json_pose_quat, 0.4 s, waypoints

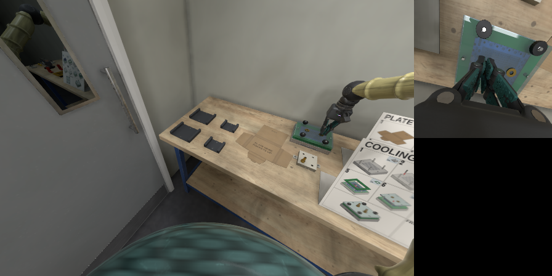R 740 -634 91, 1 0 -100, 51 86 0, 4. Base. Camera 131 3 597, 72 3 -70, 4 -100 0
{"arm": {"position": [0.740, -0.634, 0.091], "rotation": [0.005, 0.264, 0.965, 0.000], "gripper": 0.004}, "base": [0.000, 0.000, 0.000]}

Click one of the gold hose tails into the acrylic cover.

{"arm": {"position": [0.739, -0.634, 0.075], "rotation": [0.004, 0.264, 0.965, 0.001], "gripper": 0.000}}
